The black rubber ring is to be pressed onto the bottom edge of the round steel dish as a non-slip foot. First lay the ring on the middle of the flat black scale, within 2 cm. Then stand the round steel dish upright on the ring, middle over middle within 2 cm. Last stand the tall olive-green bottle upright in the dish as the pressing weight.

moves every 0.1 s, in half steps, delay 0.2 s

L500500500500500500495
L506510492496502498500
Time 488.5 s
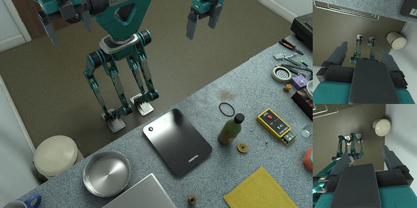C557 R444619384500600500419500442094e387588422 L547636415500600500419500442094e557596486

L513524481492504494487
L522542467486504493500
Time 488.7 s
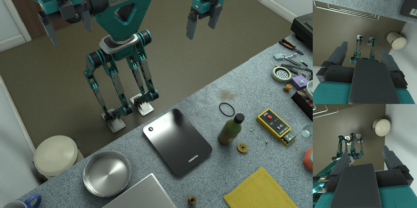C557 R444619384500600500419500442094e387588422 L547637414500600499418500442090e557596486

L530556455479506489490
L535566446475508487500
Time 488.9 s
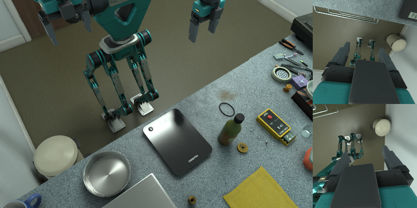C557 R444619384500600500419500442094e387588422 L549640412503600495418500443081e558596486

L539572440471510485489
L541578436469510483500e520526495
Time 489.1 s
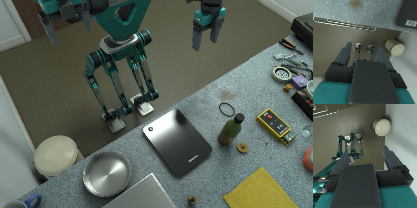C557 R444619384500600500419500442094e387588422 L552647406507599487416499445072e560599486

L541578436469510483488e518526493
L541578436469510483500e517532489
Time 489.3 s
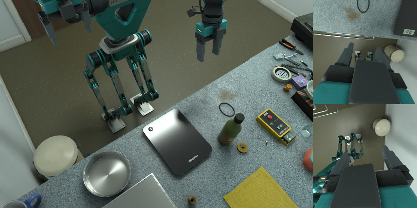C557 R444619384500600500419500442094e387588422 L557656399512596476414498449062e562602485

L543576436469510483489e515536483
L541576436471510485500e511540479
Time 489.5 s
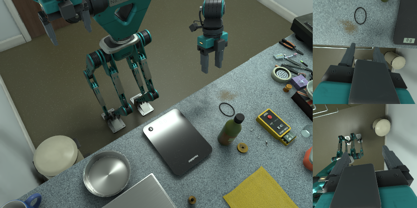C557 R444619384500600500419500442094e387588422 L562666390518591462412497453051e565607483

L539576436471510485492e515554475
L537570438473508485500e515562473
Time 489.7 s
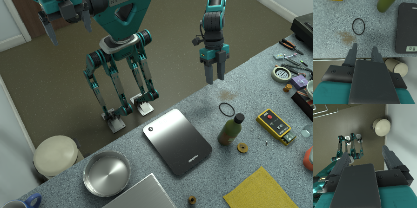C557 R444619384500600500419500442094e387588422 L566673385520586454410498456042e566609482

L535560442475506487494e511560475
L526548451477506489500e509556482
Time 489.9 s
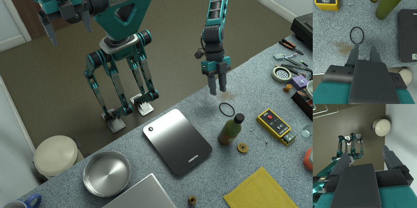C557 R444619383500600500419500442094e387588422 L571683376524578443408499460034e568618478

L518536461479506489500e509552488
L511520475486504493500e508536494
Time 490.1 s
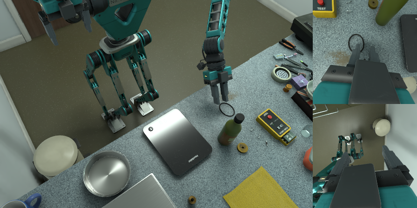C557 R444619383500600500419500442094e387588422 L574689371525572436407499463028e569625475

L506506490
hold
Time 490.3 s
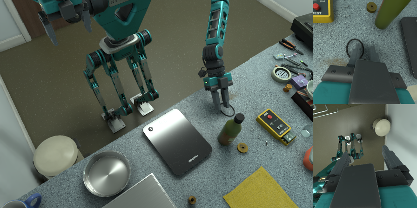C557 R444619383500600500419500442094e387588422 L575692368526568431407500464028e570629474

hold
hold
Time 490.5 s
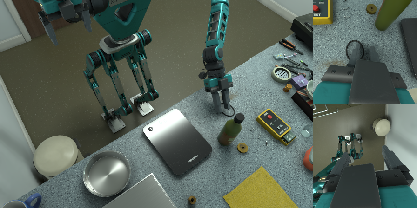C557 R444619384500600500419500442094e387588422 L576691367526567431407500464028e570629474

L500504502
L500508504
L500510502
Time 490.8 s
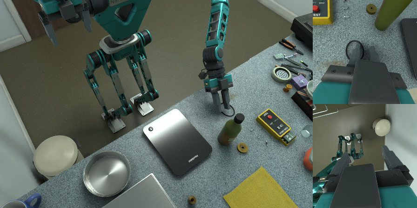C557 R444619384500600500419500442094e387588422 L575692367526567431407500464028e570630474

L500510500
L500512500
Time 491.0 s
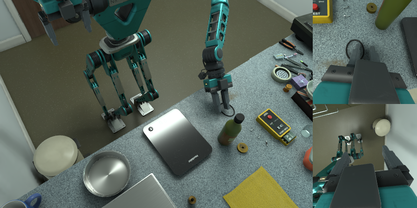C557 R444619384500600500419500442094e387588422 L576693368526567431407500464028e570630474

L500512500
L500510500
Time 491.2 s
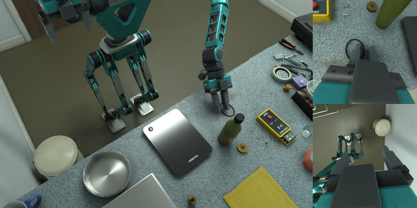C557 R444619384500600500419500442094e387588422 L576694368526567431407500464028e570631474

L500502500
hold
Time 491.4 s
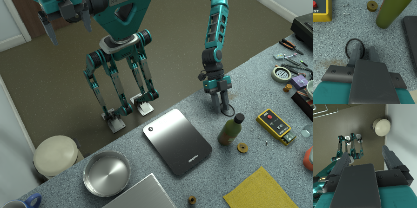C557 R444619384500600500419500442094e387588422 L576694368526567431407500464028e570631474

L500502500500500500500
hold
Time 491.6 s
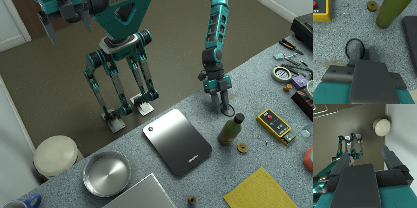C557 R444619383500600500419500442094e387588422 L576694368526567431407500464028e570631474

hold
hold
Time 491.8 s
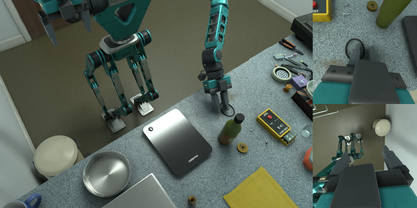C557 R444619384500600500419500442094e387588422 L576694368527567431407500464028e570631474

L500502500500500500489
hold
L500500500
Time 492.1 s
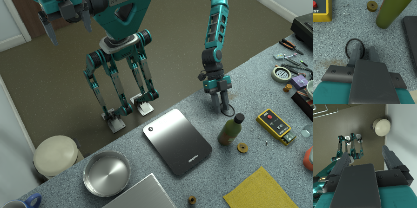C557 R444619384500600500419500442094e387588422 L576694368527567430407500464028e570631474

hold
L500500500500500500483
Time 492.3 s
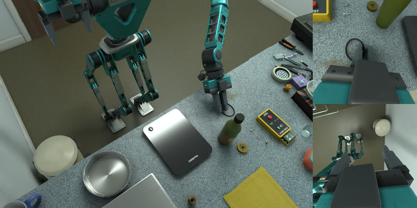C557 R444619384500600500419500442094e387588422 L576694368527567430407500464017e570631474

hold
hold
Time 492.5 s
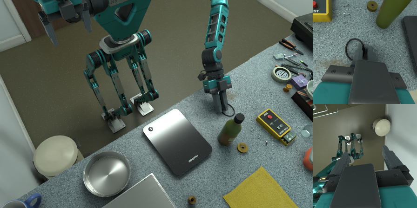C557 R444619384500600500419500442094e387588422 L575694368527567431407500464008e570631474

hold
hold
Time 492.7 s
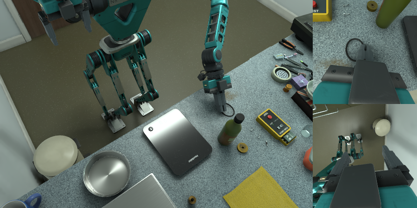C557 R444619384500600500419500442094e387588422 L575694368527567431407500464004e570631474

L502494500
L500482500
L496466496
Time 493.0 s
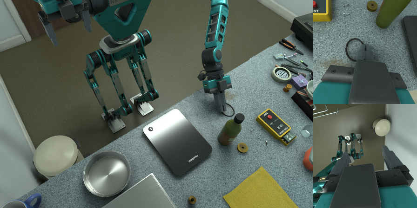C557 R444619384500600500419500442094e387588422 L575694368527567430407500464004e570631474

L492456494
L488460491
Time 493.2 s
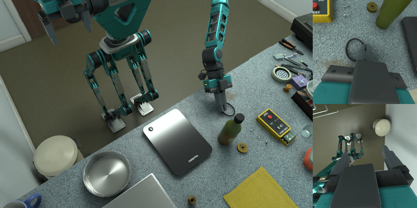C557 R444619383500600500419500442094e387588422 L576692368527567430407500464004e570630475

L481470487
L483482489
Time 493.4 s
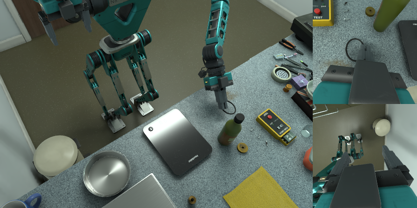C557 R444619384500600500419500442094e387588422 L575687367527567430407500464004e570628475

hold
hold
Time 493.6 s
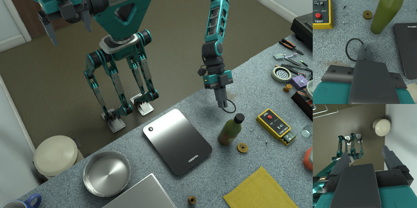C557 R444619384500600500419500442094e387588422 L572683366527567431407500464004e568626474

L500500500
L500500500
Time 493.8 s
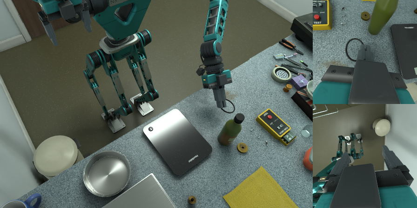C557 R444619384500600500419500442094e387588422 L572683365527567431407500464004e568626473

L496500498500502500500
L479500487500504500500
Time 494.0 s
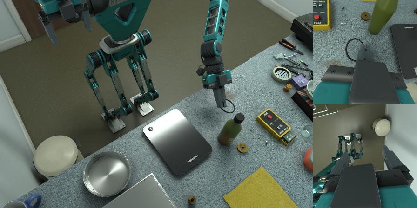C557 R444619384500600500419500442094e387588422 L572683365527567430407500464004e568626473

L461500474498506500500
L440500463498510498500
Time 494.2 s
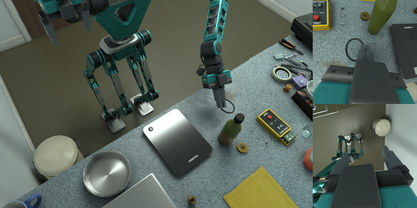C557 R444619384500600500419500442094e387588422 L570683364525567430406500466004e567626472

L426498454496514498500
L413498446496516500500
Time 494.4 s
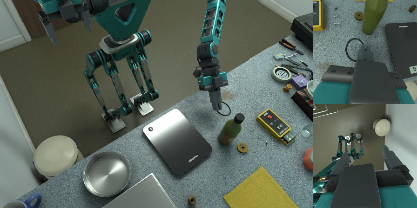C557 R444619383500600500419500442094e387588422 L566683361524566429405500468004e566626471

L407498442496516500500
L403498441496516500500
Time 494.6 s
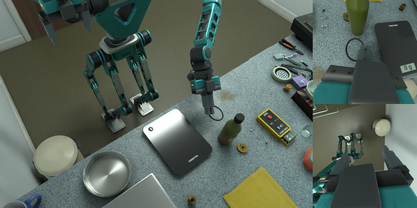C557 R444619384500600500419500442094e387588422 L557683356520565427404500474004e562628467

L405500443496516498500
L409500444496514498500
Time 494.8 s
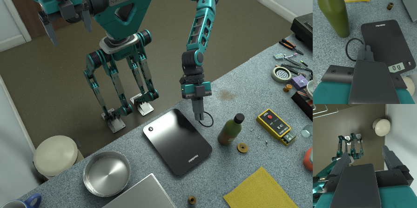C557 R444619384500600500419500442094e387588422 L546683349515564425402500480004e556630462

L417504450496512500500
L434514461496512500500
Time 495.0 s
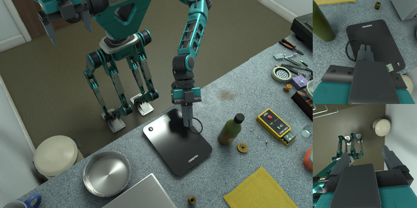C557 R444619384500600500419500442094e387588422 L535683343511563423401500486004e549633456

L455520472496510498500
L477524485
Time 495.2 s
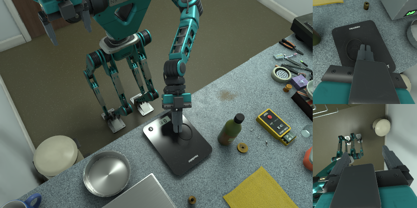C557 R444619383500600500419500442094e387588422 L526684338508563422400500490004e541637452

L492522494
L500516498
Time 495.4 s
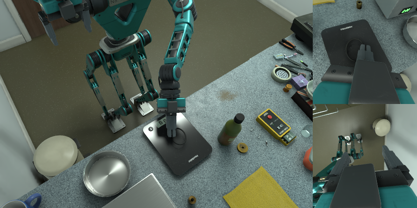C557 R444619383500600500419500442094e387588422 L522687335506561421400500493004e535642449

L500510500
hold
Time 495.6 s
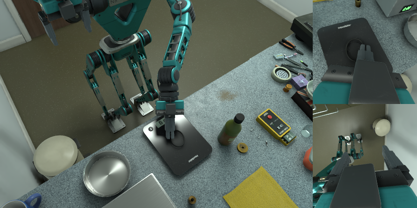C557 R444619384500600500419500442094e387588422 L522689335506561421400500493004e534643449

hold
R500502498500500500497 L500502500502500502521
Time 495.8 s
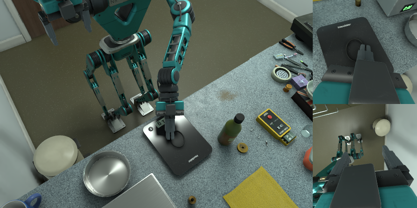C557 R444619384500600500419500442094e387588422 L522689335506561421400501493004e534643449

R501512484498502496500e491514484
R502526466494506492492e485528471 L500502500500500500500
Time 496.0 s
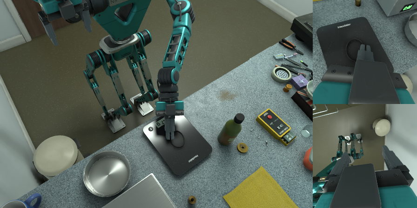C557 R444619383500600500419500442094e387588422 L522689335505562421400500493004e534643449

R501540448492510490500
R503550436489512486493
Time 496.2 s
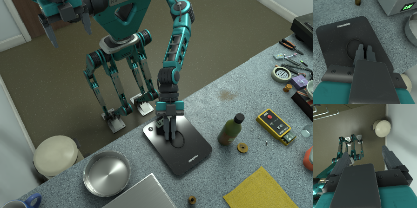C557 R445621381502600498418501443088e386589421 L522689335505562422400500493016e534643449

R504560426489512485500
R502564418487514483493 L500496500
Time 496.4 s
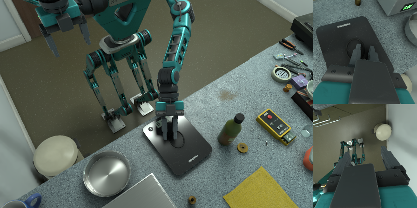C557 R445627373508599494415503447079e383595416 L522689335505562421400500493025e534643449

R504564414485514481500 L500482504
R504564416485514481493 L502462508498498500514
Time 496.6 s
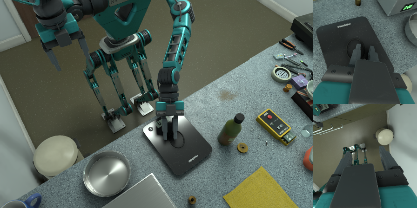C557 R445635364514598489413506452072e381599413 L522689335505562421400500493025e534643449

R504566414485516483500 L511446514492494498500
R502566414485516483493 L525442523488490499526
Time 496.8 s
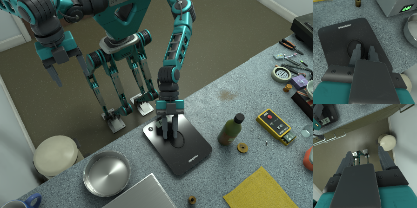C557 R446642354520596482411510456065e379603410 L522685336506561421400500493025e536640450

R502564414485514481500 L552452534488490499500e552436534
R504562414483514481493 L578466540488490497523e562448541
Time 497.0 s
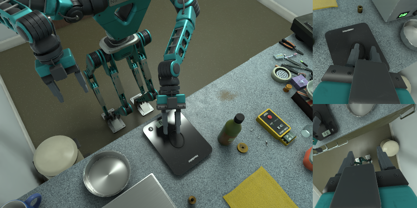C557 R446649345525594476409514461058e379607407 L525679338509557419401500489042e540633452

R504564414483516481500 L590476542486488497500
R504564414485516483494 L590480542486488499519
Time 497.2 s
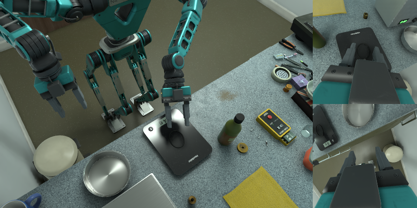C557 R446655337529591471409518464054e379609406 L531675341512554417401501486055e543630454

R502564414487514483500 L590480540486488499500
R504562416487512483495 L590480540486488499515
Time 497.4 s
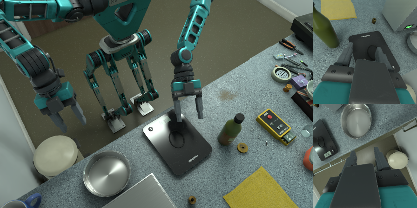C557 R447662328533587464408522468047e379613403 L541673346517549415402501481069e551626459

R508558424485512485500 L582484536488490499500
R511552435487512485496 L572486531490490498507
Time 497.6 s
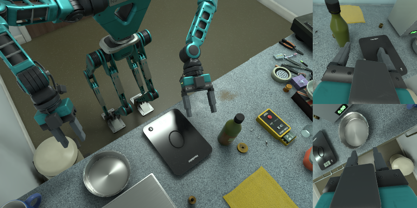C557 R447671316537582457408527472040e382617398 L553670352522543412403500476087e562625467

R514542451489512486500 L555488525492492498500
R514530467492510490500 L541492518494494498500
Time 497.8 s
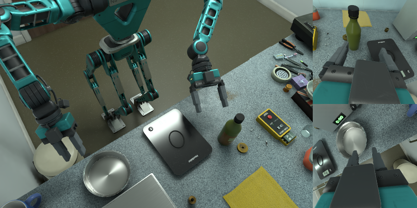C557 R448677309540578452408531475036e385620395 L561668355525539412404500472094e567626472

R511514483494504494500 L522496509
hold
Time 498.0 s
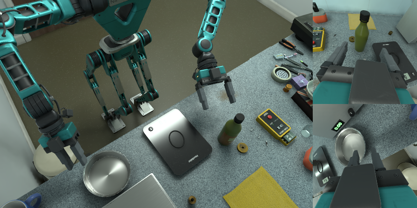C557 R449681305541575448409534478036e387622393 L566667357528537411405500470094e569627475

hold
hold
